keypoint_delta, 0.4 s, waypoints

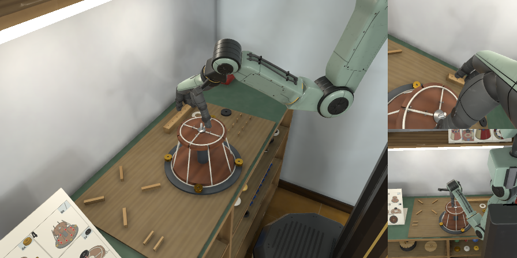R -31 550 741, 1 100 0, -70 1 71, 79, tips 20 -10 148, 20 124 149, 8 52 89, -13 49 80. Base. Camera 779, -3 63 77, 100 5 0

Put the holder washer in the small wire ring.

R503498574470498499525502482t500519501i500486501m500501500r500500500 B500500501
